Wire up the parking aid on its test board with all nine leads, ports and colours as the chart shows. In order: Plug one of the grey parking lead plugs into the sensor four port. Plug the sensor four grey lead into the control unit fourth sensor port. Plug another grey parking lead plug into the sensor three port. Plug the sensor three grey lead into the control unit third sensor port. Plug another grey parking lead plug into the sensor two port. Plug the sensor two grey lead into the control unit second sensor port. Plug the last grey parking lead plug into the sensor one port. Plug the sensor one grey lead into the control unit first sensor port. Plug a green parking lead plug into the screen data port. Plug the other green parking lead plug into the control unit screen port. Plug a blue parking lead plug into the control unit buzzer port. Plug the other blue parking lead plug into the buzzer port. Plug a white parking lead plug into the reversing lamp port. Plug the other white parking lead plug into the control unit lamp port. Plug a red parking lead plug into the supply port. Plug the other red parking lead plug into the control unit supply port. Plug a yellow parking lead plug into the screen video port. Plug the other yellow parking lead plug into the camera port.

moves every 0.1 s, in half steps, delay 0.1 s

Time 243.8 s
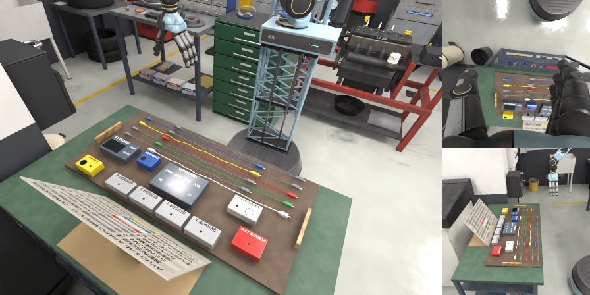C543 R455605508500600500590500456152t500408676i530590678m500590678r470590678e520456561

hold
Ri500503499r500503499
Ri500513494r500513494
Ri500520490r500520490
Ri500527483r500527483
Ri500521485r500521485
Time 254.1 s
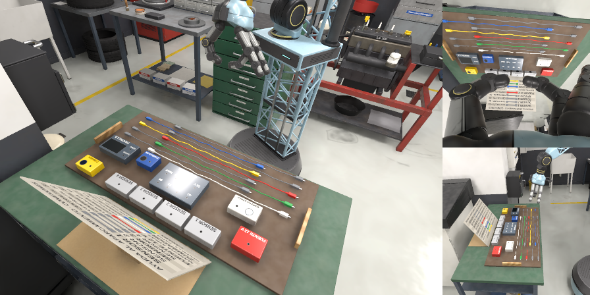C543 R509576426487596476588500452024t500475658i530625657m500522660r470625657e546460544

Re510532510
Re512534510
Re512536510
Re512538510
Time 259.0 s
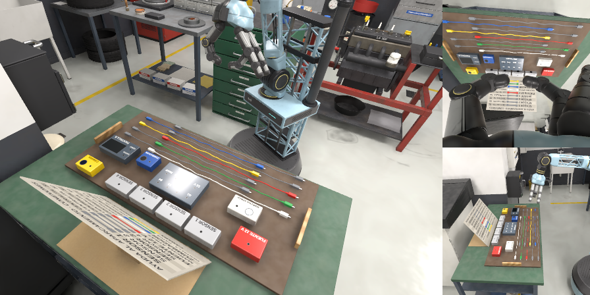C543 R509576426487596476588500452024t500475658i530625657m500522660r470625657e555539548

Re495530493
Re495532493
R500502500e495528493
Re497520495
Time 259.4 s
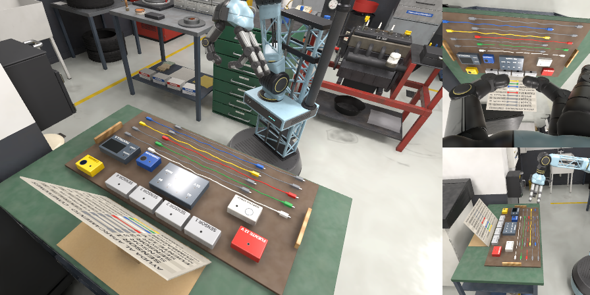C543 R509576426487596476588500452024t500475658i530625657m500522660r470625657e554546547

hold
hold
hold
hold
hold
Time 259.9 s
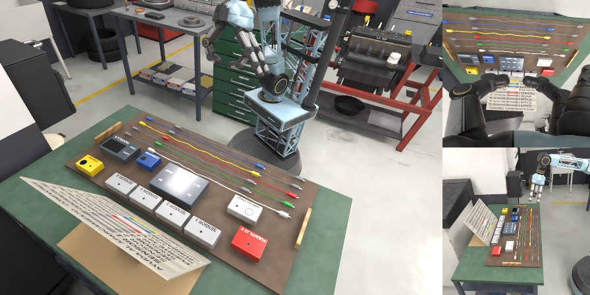C543 R509576426487596476588500452024t500475658i530625657m500522660r470625657e553547546

R513508494497508493500
R531520487495518485500
R548532480492528476500
R557540474491536470500
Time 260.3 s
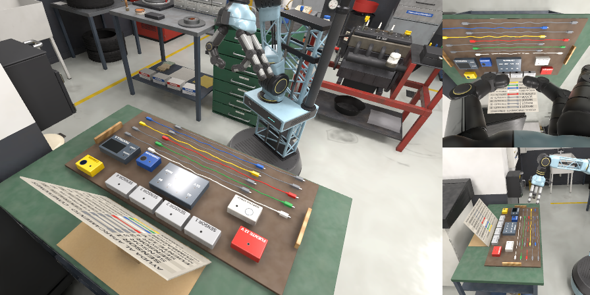C543 R513579424491596475583493445024t500475658i530625657m500522660r470625657e554547546

R568546469492542464500
R575552467493544458500
R581558466494544456500
R581560466496546455500
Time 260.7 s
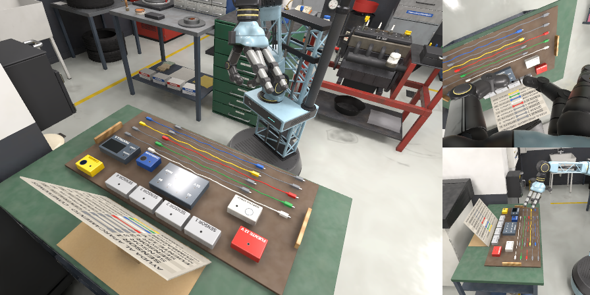C543 R528589417508595470558471424024t500475658i530625657m500522660r470625657e555546547

R583564466498546455500
R582568464500544453500
R584572464502542454500
R582578464504542452500
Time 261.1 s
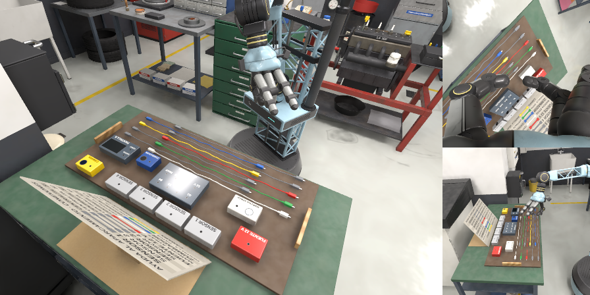C543 R547604409529589464514458410024t500475658i530625657m500522660r470625657e556546546

R586584464506540452500
R584592464510538453500
R582600464512536453500
R577604467512534457500
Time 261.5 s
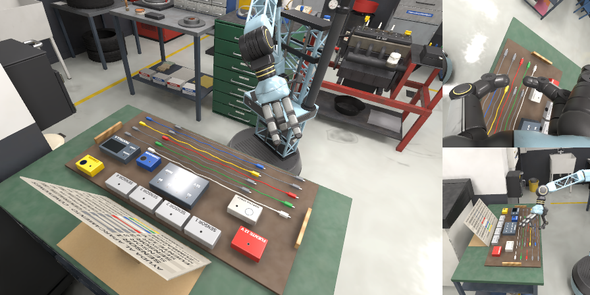C543 R563620402544581460480465408024t500475658i530625657m500522660r470625657e554548543

R572608470511528463500
R566610473510522469500
R551606478507516475500
R537594486503512482500
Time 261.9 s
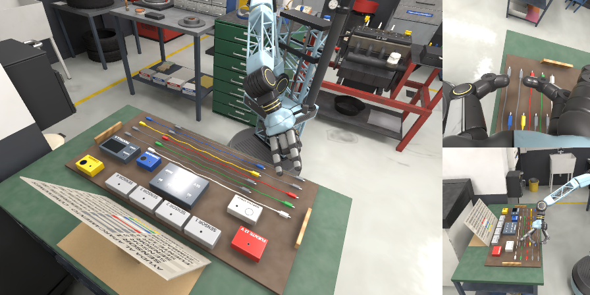C543 R578644395556571457455483412024t500475658i530625657m500522660r470625657e545554533

R524572492501506492500
R515552495501502496500
R507528497
R500512498
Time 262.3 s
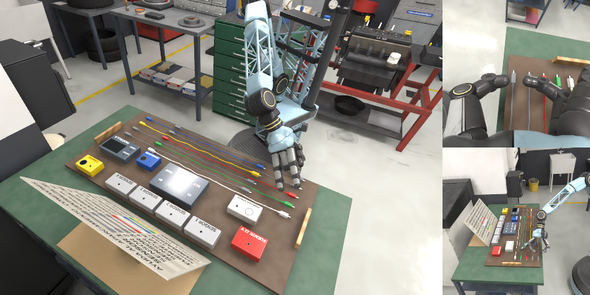C543 R582656394558569456452486414024t500475658i530625657m500522660r470625657e541557529

hold
hold
hold
R502520502
R502540500
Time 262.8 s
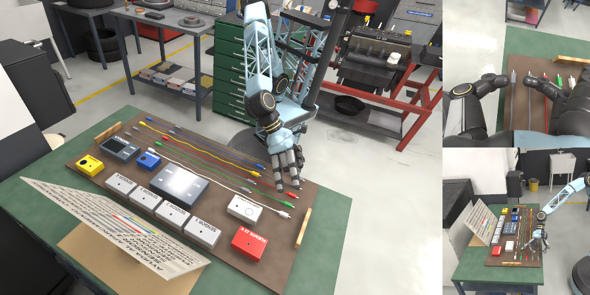C543 R581656394558569456452485414024t500475658i530625657m500522660r470625657e540558528

R502550500
R502540500
R500524500500500502500
hold
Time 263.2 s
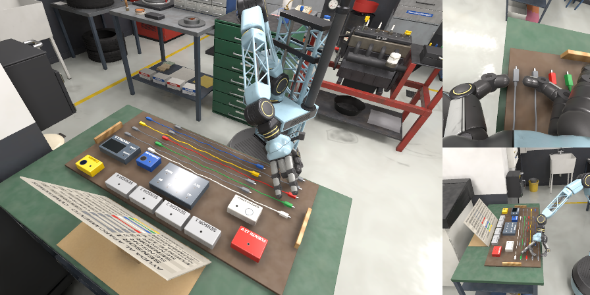C543 R582665394558569456452486414024t500475658i530625657m500522660r470625657e537561525

R500502502
hold
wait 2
Rt500503500m500497500
R500500500t500505500m500495500
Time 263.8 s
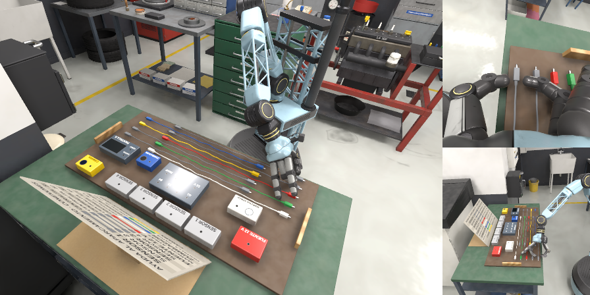C543 R582666394557569456452485414023t500476658i530625657m500522660r470625657e537561525

Rm500495500
Rt500504500m500495500
Rt500503500m500495500
Rt500503500m500495500
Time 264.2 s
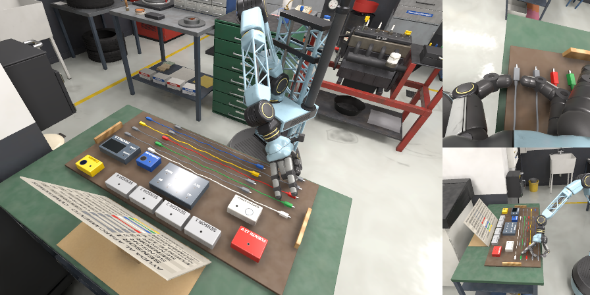C543 R582666394557569456452485414013t500480658i530625657m500516660r470625657e537561525

Rt500504500m500495500
Rt500504500m500498500
Rt500502499m500495498
Rt500508495i500496503m500486492r500496503
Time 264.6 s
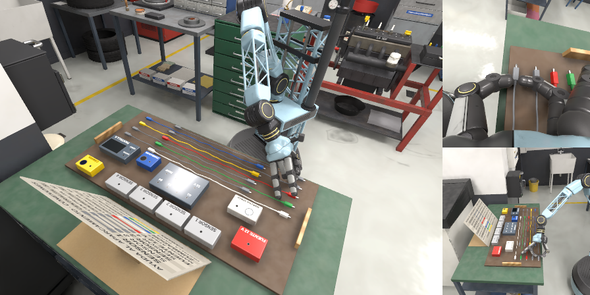C543 R582666394557569456452485414007t500483659i530625657m500513661r470625657e537561525

Rt500513491i500493506m500477485r500493506
Rt500512493i500493506m500480488r500493506
R500498500t500509494i500492506m500485491r500492506
R500492500t500511494i500492506m500483490r500492506
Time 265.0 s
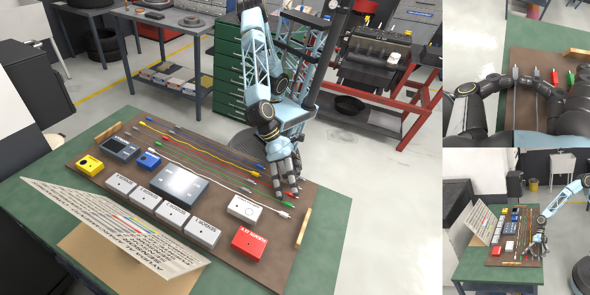C543 R582666394557569456452485414005t500483658i530616664m500511660r470618663e537561525

R502482500t500512493i500492506m500480488r500492506
R502474498t500514492i500492505m500478486r500492505
R502470498t500511493i500492505m500482489r500492505
R502470498t500507496i500492505m500488493r500492505
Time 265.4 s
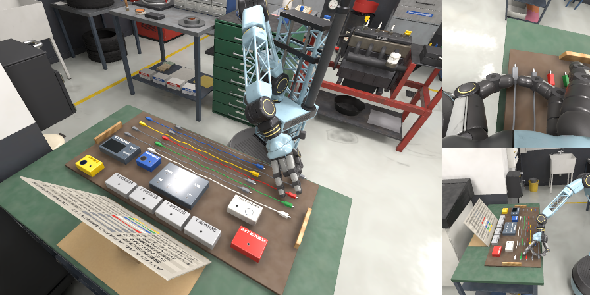C543 R582661393557569456452485414005t500483658i530606671m500511660r470607670e539559526

R502472498i500492504r500492505
R502478498i500495502r500493504
R502486500r500497502
Ri500496501r500499500
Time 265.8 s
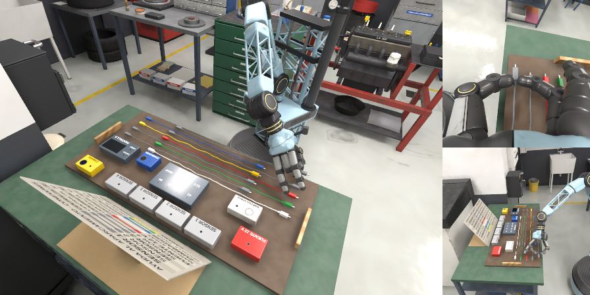C543 R583657393557569456452485414005t500483658i530599674m500511660r470599675e541558528

R500498500
hold
Ri500499501r500498501
R505488497
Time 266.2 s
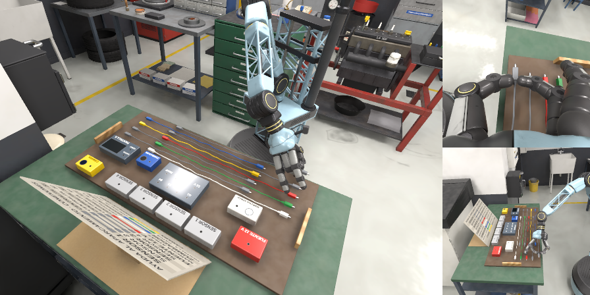C543 R583657393557569456452485414005t500483658i530595676m500511660r470599675e541558528

R516466491r500497501
R511450484495496507500
R492448476487490518500
R450458473481484529500r500499500
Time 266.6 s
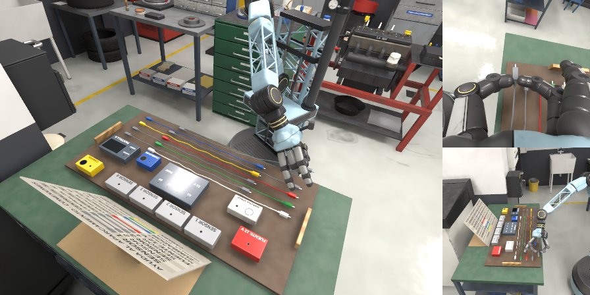C543 R583648390555570455456479413005t500483658i530595676m500511660r470596676e545556529

R407470477477480539500t500508495
R375482484476478544500t500509494m500485491
R364490488476478544500t500511493m500483489
R366494488478476545500t500512492m500480487
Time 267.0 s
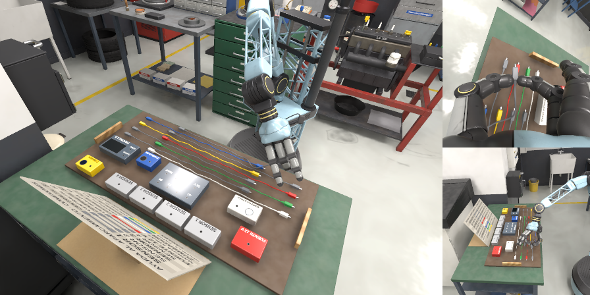C543 R561644386541576450479454413005t500483658i530595676m500511660r470595676e543556531

R364494490480476545500t500514491m500478485
R366494490482476546500t500515490m500476483
R366494490482478546500m500476484
R364496490484478546500
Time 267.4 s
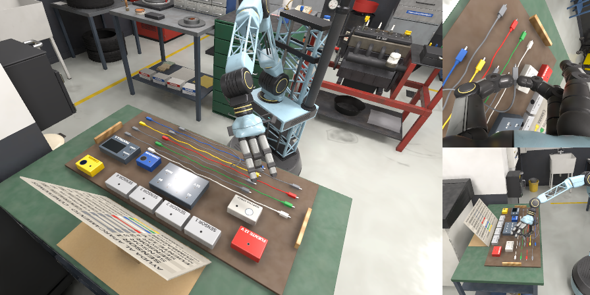C543 R532643384525580445511441420005t500483658i530595676m500511660r470595676e538558532

R366496490486476546500
R366498490487476549500
R366498490489476549500
R366498490491478549500
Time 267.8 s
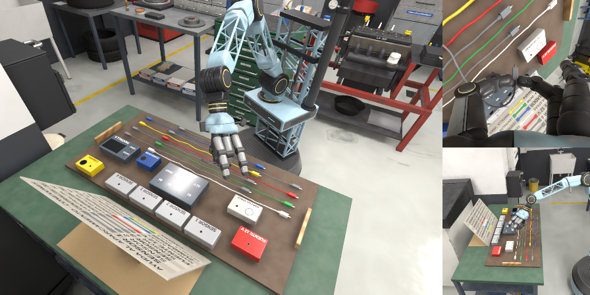C543 R507642382510580441541442429005t500483658i530595676m500511660r470595676e532560532

R366498490491478549500
R368500489493478550500
R366500488494478548500
R366504488496480546500
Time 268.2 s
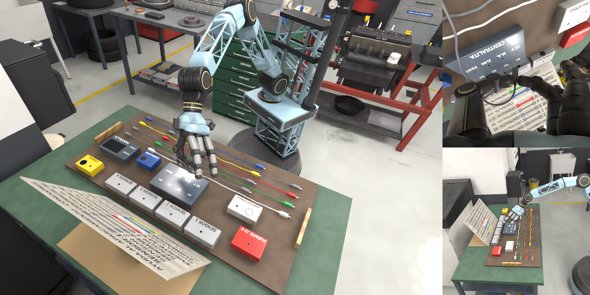C543 R476642380492577437572461443005t500483658i530595676m500511660r470595676e523567529

R364506490498480546500
R368508489498482544500
R368512489499484540500
R376516490498488532500
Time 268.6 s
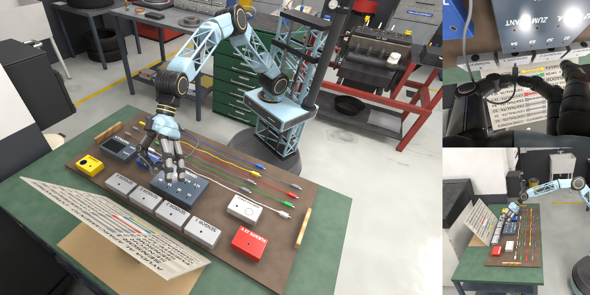C543 R451643378479573435587482453005t500483658i530595676m500511660r470595676e515574527

R390520491500492524500
R412520493499496516500
R434518492498498510500
R458512495
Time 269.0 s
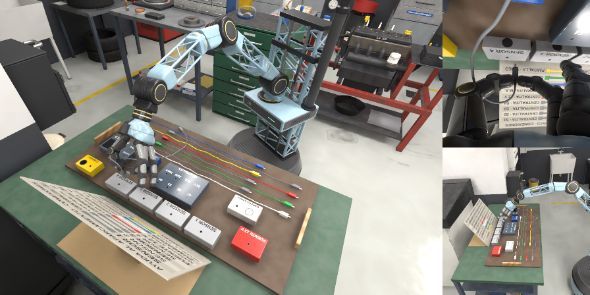C543 R428648376472570434591497459005t500483658i530595676m500511660r470595676e504587522

R482506497t500515491i500499500m500477485r500499501
R498500498500500502500t500513492m500479487
R502500500500500502500t500510495i500497501m500484491r500496502
Rt500508496m500487493r500497501
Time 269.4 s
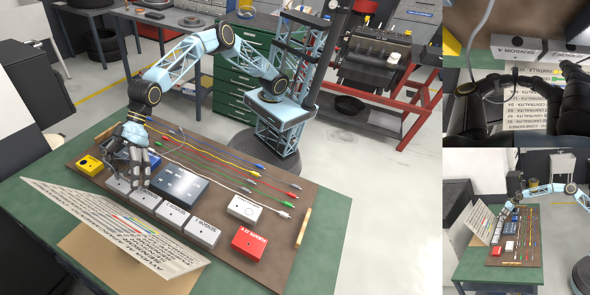C543 R426648376472569434591498459005t500483658i530593677m500511660r470594677e503589522

Ri500499500r500499500
Ri500501500r500502499
Ri500513493r500514493
Ri500515492r500515492
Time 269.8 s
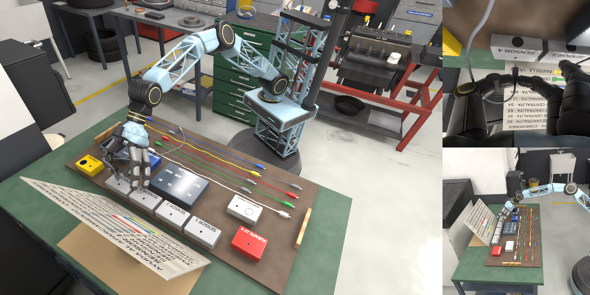C543 R426649376471569433591498459005t500483658i530593677m500511660r470593677e503588522

Ri500515492r500515492
Ri500514491r500514491
Ri500514490r500514490
Ri500512491r500513490
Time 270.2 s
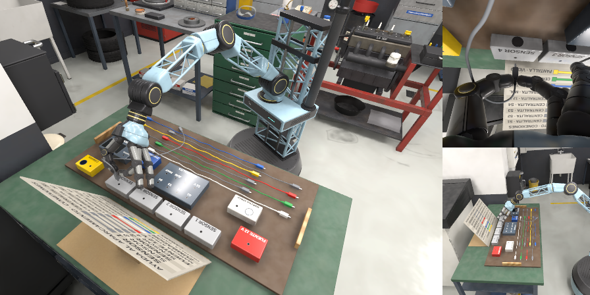C543 R426649376471569433591498459005t500483658i530615664m500511660r470615664e503588522

Rr500509493
Ri500505496r500506495
hold
hold
R498506498
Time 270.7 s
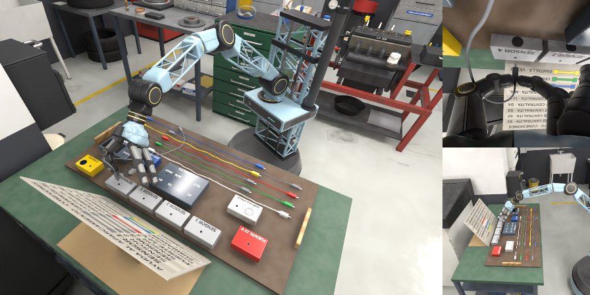C543 R426649376471569433591498459005t500483658i530623658m500511660r470624657e503588522

R499512496
R499516496
R500514500
R500514502
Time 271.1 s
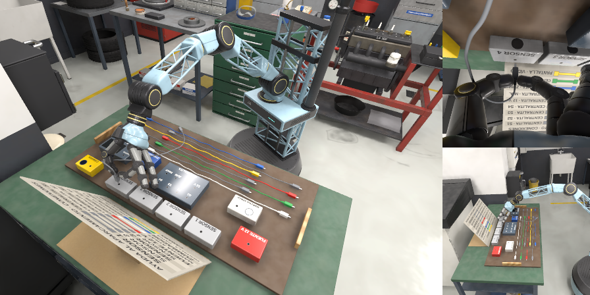C543 R425651375471569433591498459005t500483658i530623658m500511660r470625656e503589521

R500512502
R500512500
R500510500
R500510500
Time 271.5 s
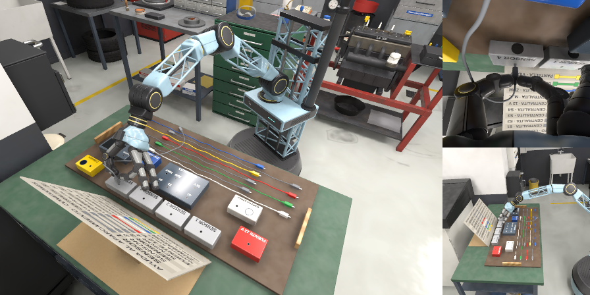C543 R425653375471569433591498459005t500483658i530623658m500511660r470625656e502590521

hold
hold
hold
hold
R498512500t500502499i500501500m500497499r500499501
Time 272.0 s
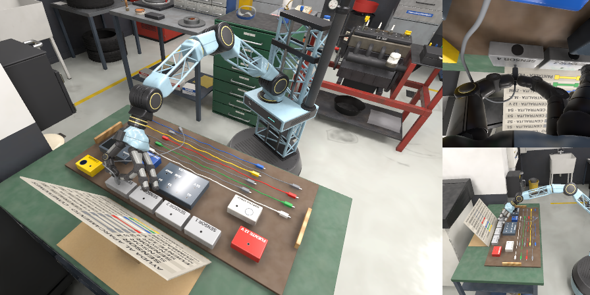C543 R425653375471569433591498459005t500483658i530623658m500511660r470625656e502590521

R498514498t500506497i500498502m500492495r500495504
R498516498t500510495i500493506m500486492r500493506
Rt500514492i500493506m500480487r500492506
Rt500515491i500492506m500477485r500492506
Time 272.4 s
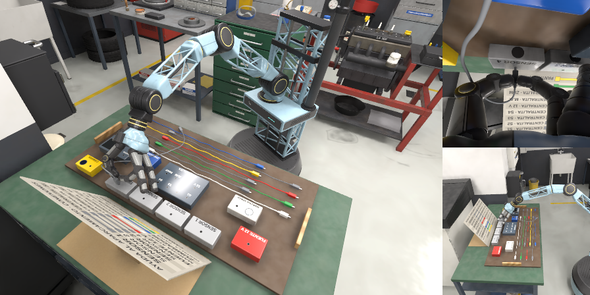C543 R425655375471569433591498459004t500484658i530620661m500511660r470620661e502590521

R502506500t500517490i500492506m500475483r500492506
Ri500492506r500492505
Ri500492505r500492505
Rt500517489i500492505m500474482r500492505
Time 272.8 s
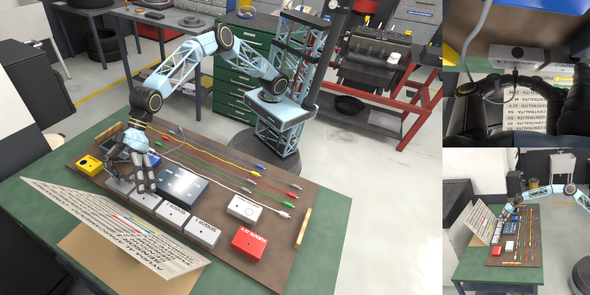C543 R425655375472569433591498459004t500484659i530615665m500511661r470610668e502590521

Ri500492505r500492504
Ri500492505r500492504
Ri500492505r500493504
hold
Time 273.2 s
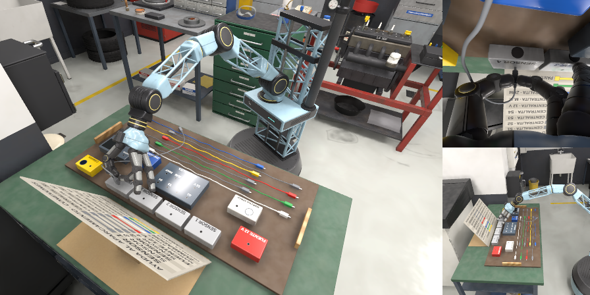C543 R425655375472569433591497459004t500484659i530613666m500511661r470599674e501591521

R502500498i500492505r500495503
R510478500500502500500
R528454501501504494500
R562440505500506486500i500492505
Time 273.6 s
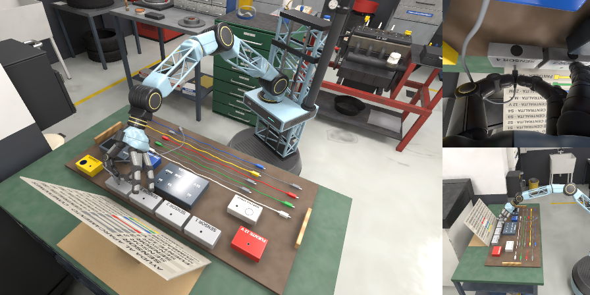C543 R427650375473569433591495458004t500484659i530606670m500511661r470595676e503588522

R592446508500510476500t500514491i500492505m500479486r500498501
R618464513498516463500t500511494i500491504m500484490r500496502
R631478515500522453500i500492504m500483490r500498501
R637490516503524448500t500513493m500481488r500500499
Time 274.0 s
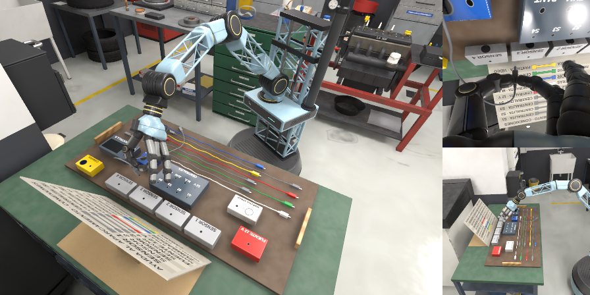C543 R450643378482574435582474448004t500484659i530596676m500511661r470592678e513576526

R638492514504524446500t500515491m500479486r500502499
R638496514505524446500t500516490i500499500m500476484
R638496514508526445500t500518488m500474481
R640496513510526445500
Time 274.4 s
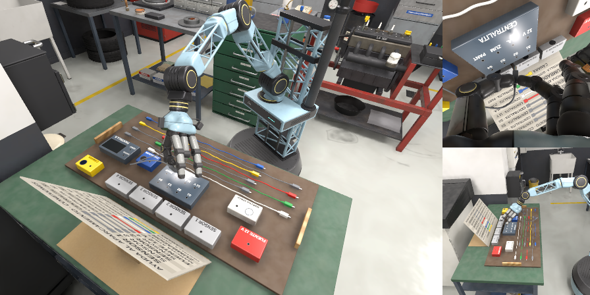C543 R479641381499579439556449434004t500484659i530593677m500511661r470594677e522568529

R640498513512526445500i500501500
R640500515514526446500
R638500514516528446500
R638502514518528446500
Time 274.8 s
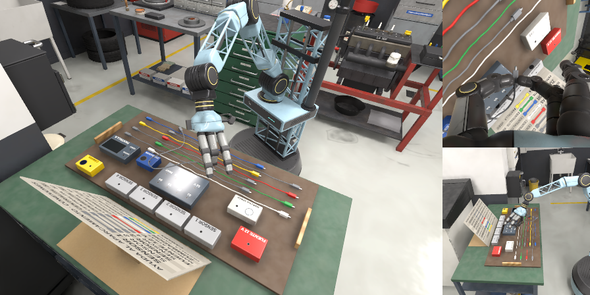C543 R508641383518581444520441422004t500484660i530595677m500511661r470594677e529562531

R640504513520526447500
R638508512521524449500
R638512512521524451500
R640516513522524453500
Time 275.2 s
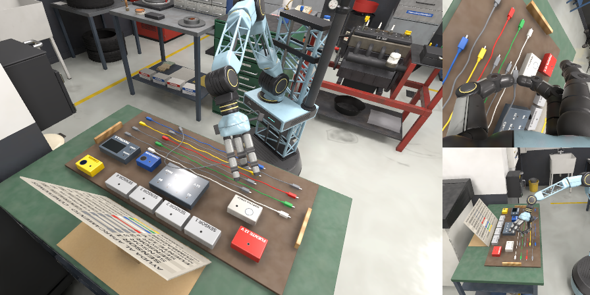C543 R533642386534579449489449414004t500484660i530595677m500511661r470594677e534560531

R636522514522522455500
R636528514522520457500
R632536513521518461500
R626546512520516469500
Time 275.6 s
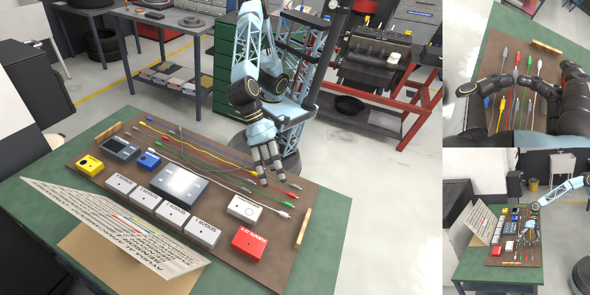C543 R565648389551573455460474412004t500484660i530594677m500511661r470594677e539558529

R612554512517512475500
R587556511511508484500
R559550508506504491500
R532538504
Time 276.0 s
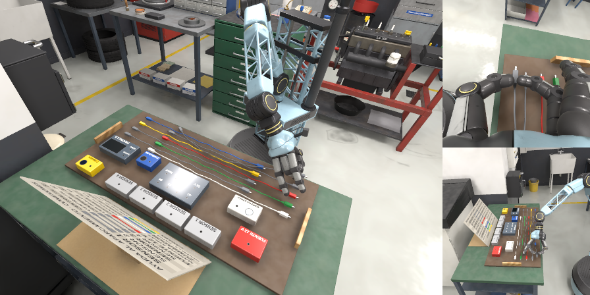C543 R584659391557570457451487414004t500484660i530594677m500511661r470594677e540560525

R510528502500500498500m500475483
R500518500t500514490i500498500m500479487r500498501
R498512502t500512491m500482489
Rt500514490m500480487r500498501
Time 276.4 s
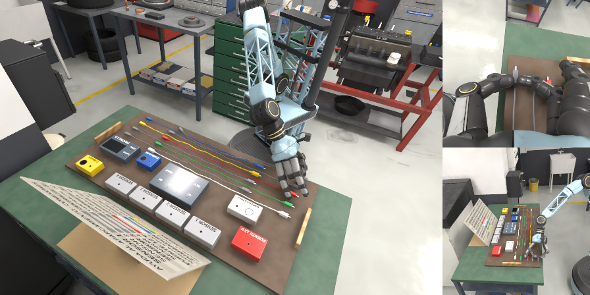C543 R586663391557570457451486414004t500484659i530592677m500511661r470595676e539561523

R498510500t500516489i500501500m500478485
Rt500517488i500502500m500475483r500499500
Rt500518487m500474482
Rt500512492m500482489
Rt500503498i500499500m500495498r500500501
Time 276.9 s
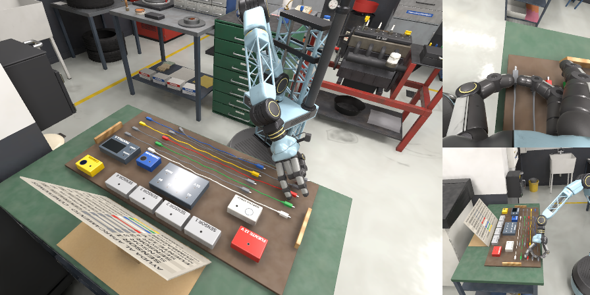C543 R586663391557570456452485414004t500484659i530594677m500511661r470596675e539561524

Rt500499500m500501500
hold
Rt500498500m500501500r500499500
Rt500498500m500502500r500500499
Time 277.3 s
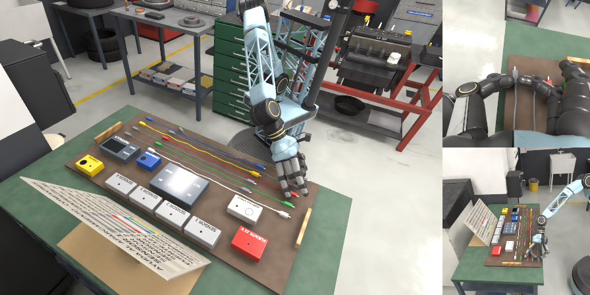C543 R586663391557570456452485414005t500484659i530593677m500512662r470596676e539561524

Rt500496500m500504500r500499500
Rt500494499i500513494m500508499r500507497
Rt500492499i500520489m500509499r500516491
Rt500495499i500523486r500518490
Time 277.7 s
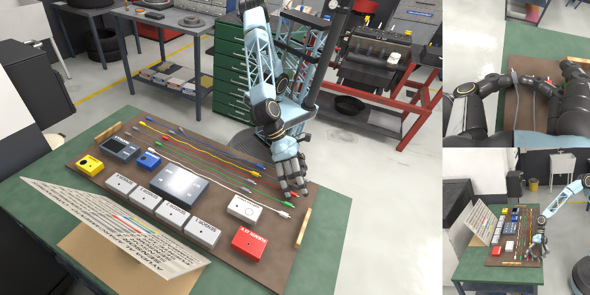C543 R586663391557570456452485414013t500480659i530596676m500516661r470597675e539561524

Ri500516489r500525481
Ri500511491r500515488
Ri500507494r500510492
Rr500502498
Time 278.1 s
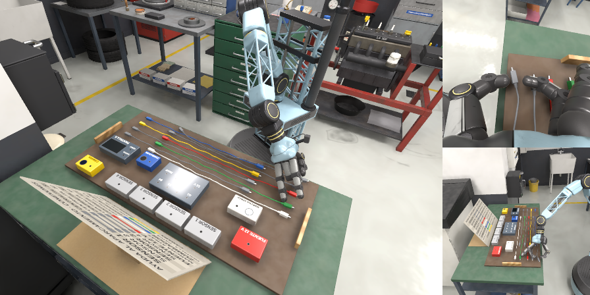C543 R585664391558570457451487414024t500475658i530621660m500522661r470624657e538562523

hold
Rt500501500r500499501
R500494500
R500482500
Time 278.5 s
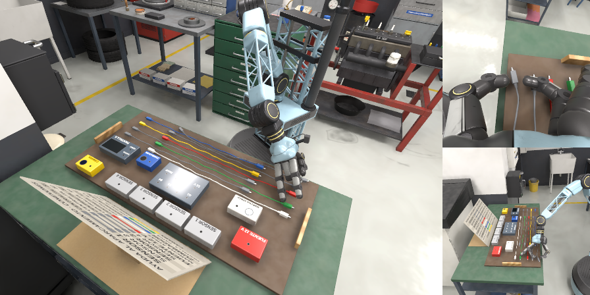C543 R585664391558570458451488414024t500475658i530624657m500522661r470625656e538561523

R498468500
R493456503
R491454505
R493464505
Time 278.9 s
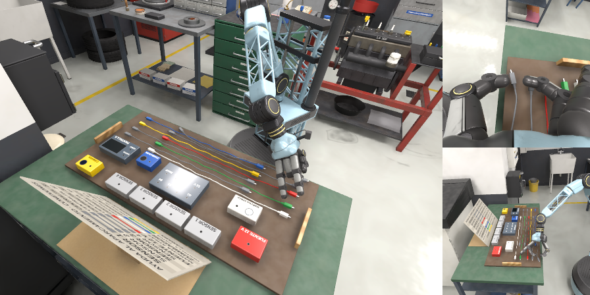C543 R584657391558570457451488414023t500476658i530624657m500522661r470625657e541559526

R495478503
R498488502
hold
hold
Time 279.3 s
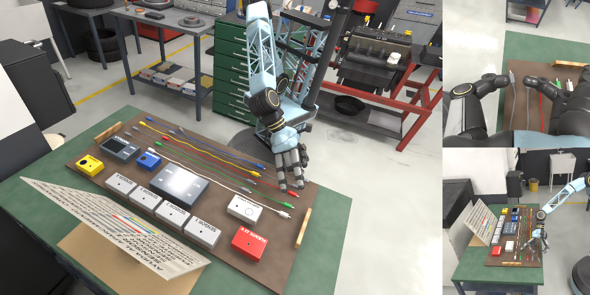C543 R584653392558570457451488414023t500476658i530624657m500522661r470625657e542558527

R502518500498506500500
R504534503496512499500
R504548503496514501500
R502548502498510502500
